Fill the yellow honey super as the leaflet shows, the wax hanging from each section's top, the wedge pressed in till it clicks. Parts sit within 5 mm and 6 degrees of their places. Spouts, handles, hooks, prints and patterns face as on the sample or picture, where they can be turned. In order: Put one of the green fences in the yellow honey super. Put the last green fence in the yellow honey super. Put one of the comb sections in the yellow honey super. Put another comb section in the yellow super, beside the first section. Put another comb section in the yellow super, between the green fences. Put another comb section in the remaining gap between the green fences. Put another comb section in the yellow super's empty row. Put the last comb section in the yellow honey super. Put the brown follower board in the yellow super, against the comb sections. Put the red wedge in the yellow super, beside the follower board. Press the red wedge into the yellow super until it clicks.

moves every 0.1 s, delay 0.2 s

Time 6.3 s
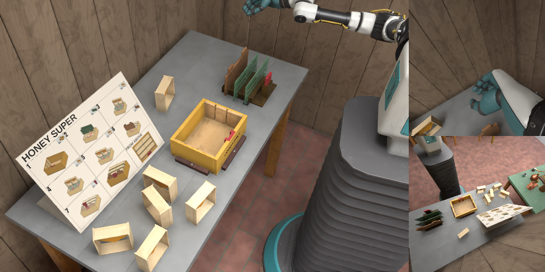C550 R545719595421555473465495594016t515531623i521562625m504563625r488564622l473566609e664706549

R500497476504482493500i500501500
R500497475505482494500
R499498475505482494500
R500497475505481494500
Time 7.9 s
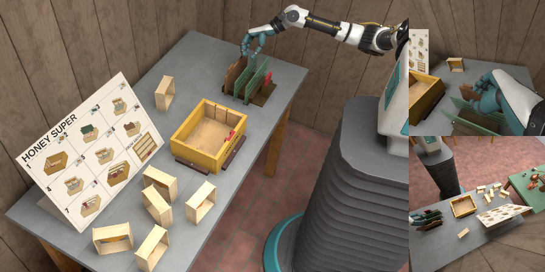C550 R546752567467576444411495546019t515530624i521563625m504563625r488564622l473566609e655716543

R501504499
R500499499
hold
hold
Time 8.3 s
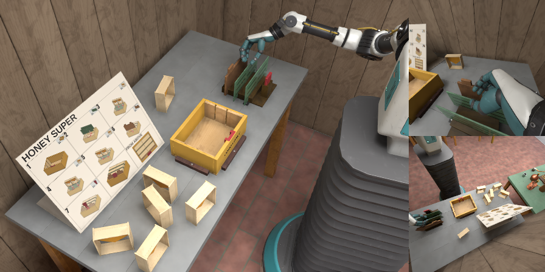C550 R546757567467576445411495546019t515530624i521563625m504563625r488564622l473566609e653719541

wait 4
R500497498
hold
R501497498
hold
hold
hold
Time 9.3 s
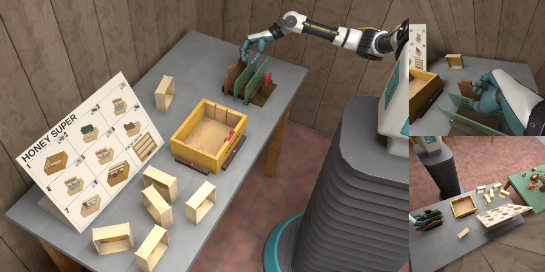C550 R546757567467576445411495546019t515530624i521563625m504563625r488564622l473566609e653719541

R500506500500501500500
R501514501
R501521500
R500523500
R500521499
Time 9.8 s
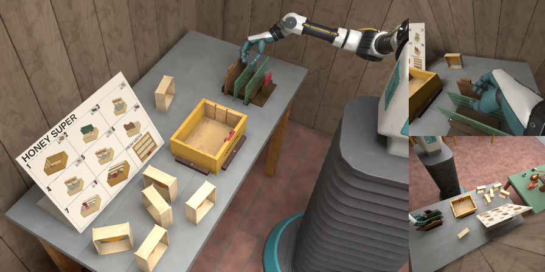C550 R547761568466576445412495547019t515530624i521563625m504563625r488564622l473566609e652721539

R500517499
R501510499
hold
hold
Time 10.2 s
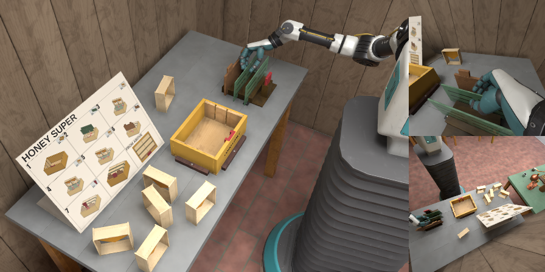C550 R547769568466576445412495547019t515530624i521563625m504563625r488564622l473566609e650723537

Rt500505500i500495500m500496500r500494500l500495500
R499499499
Rt500505500i500495500m500496500r500494500l500495500
Rt500505500i500495500m500496500r500494500l500495500
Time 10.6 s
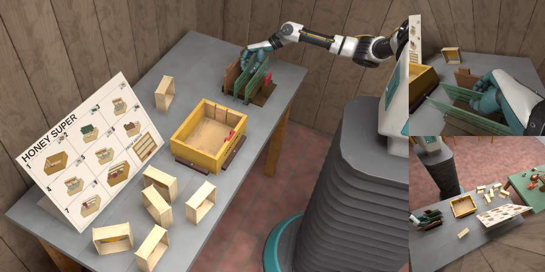C550 R547770568466576445412494547016t515531624i521562625m504562625r487563622l473565609e650724537

Rt500504500i500495500m500496500r500494500l500495500
Rt500505500i500494500m500495500r500494499l500495500
Rt500505500i500495500m500495500l500495500
Rt500501499i500498499m499500500r500499500l500494500
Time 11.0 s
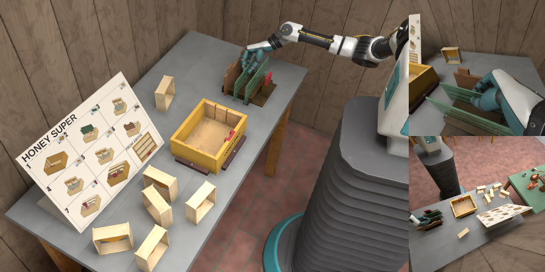C550 R547770568466576445412495547004t515537624i521556626m504556625r487554622l472558609e649724537

Rt501509497i499496498m500500499r500498499
Rt502517493i499492496m500498498r501497499
Rt502521492i499490496m500496498
Rm500496498
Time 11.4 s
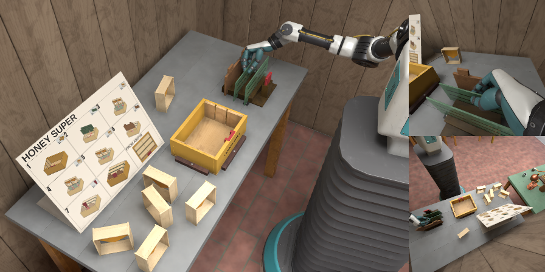C550 R547770568466576445412495547001t515538625i521553626m504554625r487552622l472551609e649724537

Ri499489495l501498499
Rr500496498
hold
Ri500489496
R501494499
R501487499
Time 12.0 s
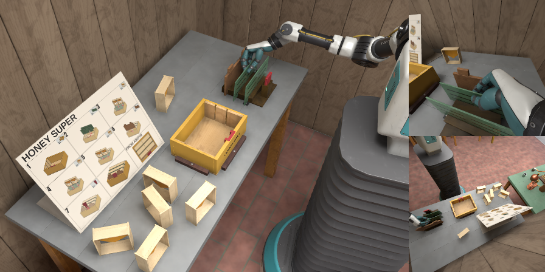C550 R546770568466576445412495546000t515540624i520553625m504553624r487552622l472551609e649724537

R501481498
R500477498
R497474493
R490471486501500500500
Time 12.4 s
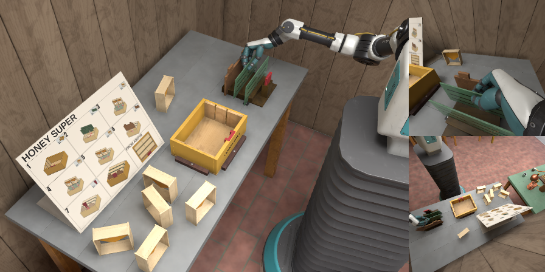C550 R547765568466576445412495546000t515540624i521553626m504553624r487552622l472551609e651723538

R481471475
R472471465502499501500
R469472461502499501500
R470474462502499501500
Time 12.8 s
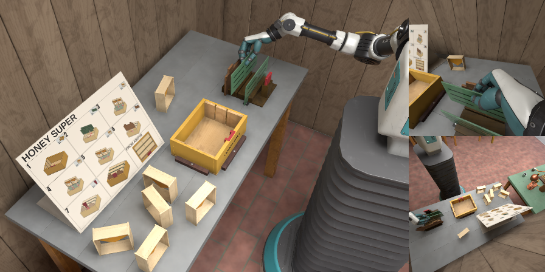C550 R542755561466577446412494546000t515540624i521553626m504553624r487551621l473550609e651722539

R474477467
R480482474501499501500
R487487483
R495494492
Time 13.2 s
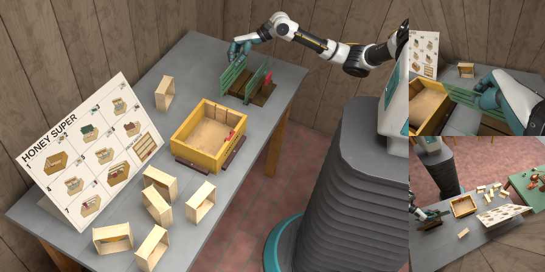C550 R530745547466578447411492545000t515540624i521554626m504553624r487551621l473550609e641729530

R499497497t501519492i499488495r501499500
hold
hold
B500501500
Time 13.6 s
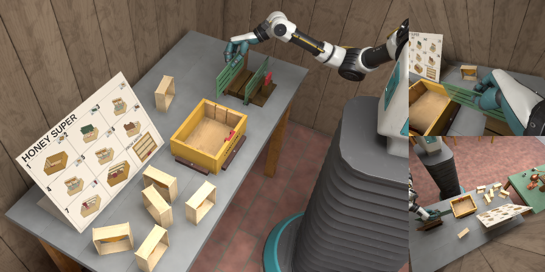C550 R528744545466578447411491544000t515540624i521554626m504553624r488551622l473550609e637731527

B500509500
B500523500
B500539500
B500549500
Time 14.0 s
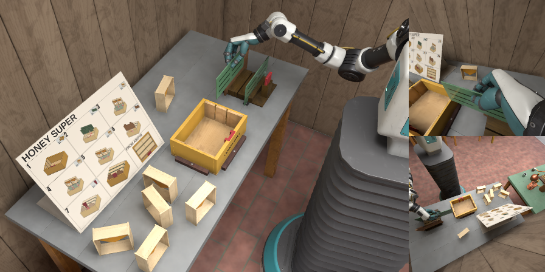C550 R527744544466578447411492544000t515540624i521554626m504553624r488551622l473550609e637731526

B500552500
B500547500
B500536500
B500520500
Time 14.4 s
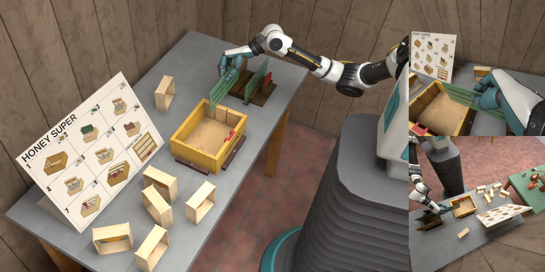C550 R521743521466578447411491544000t515540624i521554626m504553624r488551622l473550609e631731507

hold
hold
hold
hold
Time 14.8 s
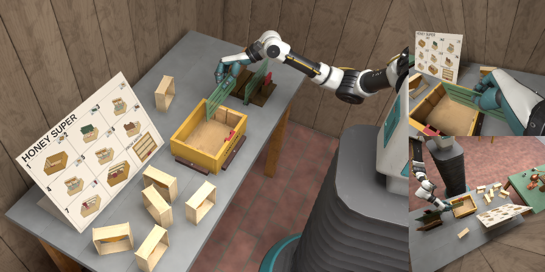C550 R519744515466578447411491544000t515540624i521554626m504553624r488551622l473550609e628730498

R499496493
hold
hold
hold
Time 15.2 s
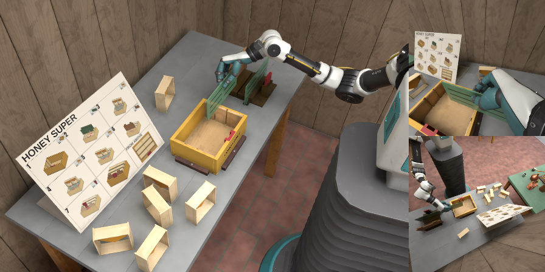C550 R519744516466578447411491544000t515540624i521554626m504553624r488551622l473550609e628731498

hold
hold
hold
R496498493
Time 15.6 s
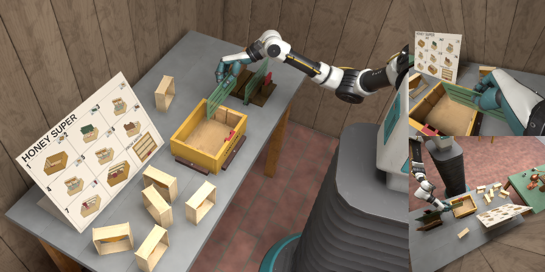C550 R519744516466578447411491544000t515540624i521554626m504553624r488551622l473550609e628731498

R491498487
R485498479501499500500t500518492i499487494m501498499r500498499l501500500
R480498474502499501500
R475498469502499501500
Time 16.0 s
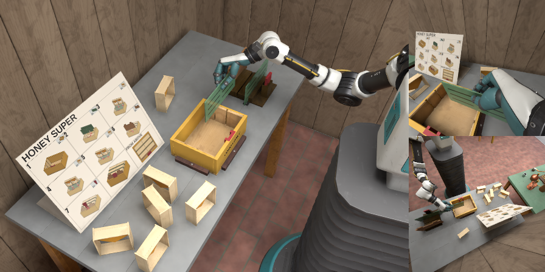C550 R517744513466578447411491544000t515540624i521554626m504553624r488551622l473550609e626732496

R473499465502499501500
R475498467502499501500
R479498472
R485498480502500500500
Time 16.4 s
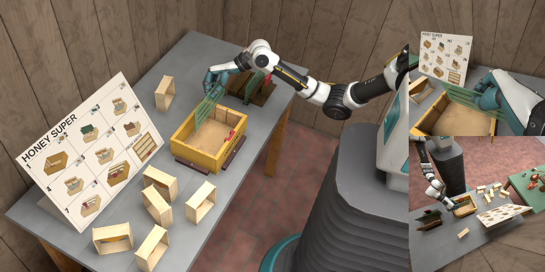C550 R507744501466579448410489543000t515540624i520554625m505553624r488551622l473550609e615735484

R490498486
R495498492
R499498496
hold
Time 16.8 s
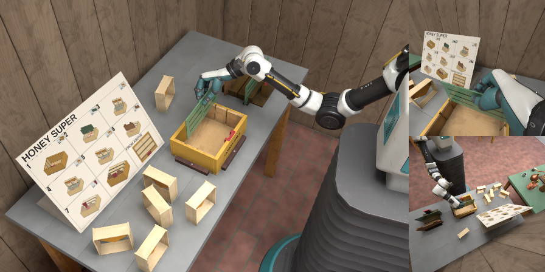C550 R501744493466580450410488542000t515540624i520554625m505553624r488551622l473550609e608736475

hold
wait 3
R499503498499499500500
R498507497
R499509497
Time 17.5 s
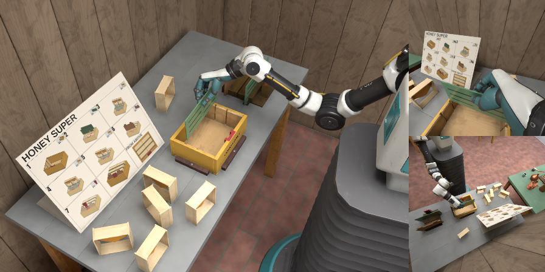C550 R501744493466579449410488542000t515540624i520554625m505553624r488551622l473550609e607736474

R500508497
R500507497
R499506497499500501500
R500506499
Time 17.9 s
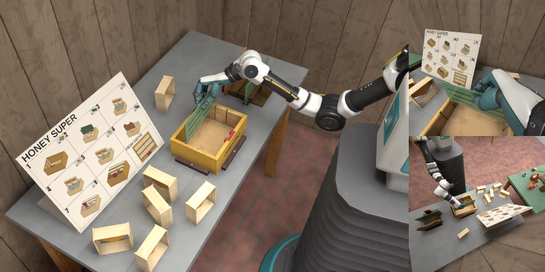C550 R500748492467579449410489541000t515540624i520554625m505553624r488551622l473550609e607736473

R502508501498500501500
R503509502497500502500
R503509502497501502500
R502505501
